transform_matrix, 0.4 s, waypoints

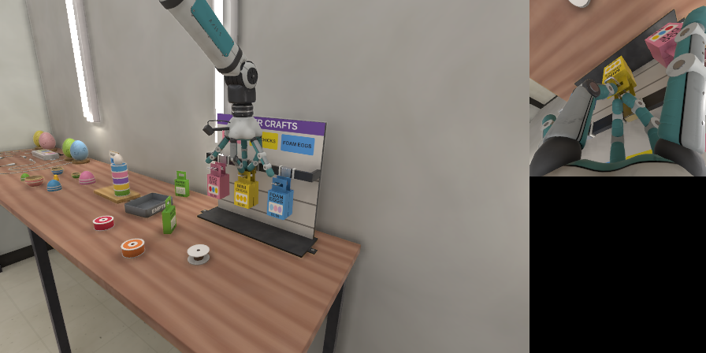R 699 63 228, 9 2 -100, 98 15 10, 14, tips 0 -15 147, 110 -36 132, 9 12 147, -9 12 147, -111 -36 130. Base. Camera 176 -453 422, 73 61 -29, 65 -76 4
matrix: -0.148 0.985 0.094 0.699 0.989 0.147 0.018 0.063 0.003 0.095 -0.995 0.228; gripper: 0.014; thumb: 0.000 -0.015 0.147; index: 0.110 -0.036 0.132; middle: 0.009 0.012 0.147; ring: -0.009 0.012 0.147; little: -0.111 -0.036 0.130
base: 0.000 0.000 0.000

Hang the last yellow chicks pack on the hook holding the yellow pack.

matrix: -0.148 0.984 0.094 0.656 0.989 0.147 0.017 0.058 0.003 0.096 -0.995 0.261; gripper: 0.037; thumb: 0.000 -0.028 0.147; index: 0.112 -0.036 0.129; middle: 0.016 0.023 0.147; ring: -0.016 0.023 0.147; little: -0.112 -0.036 0.130
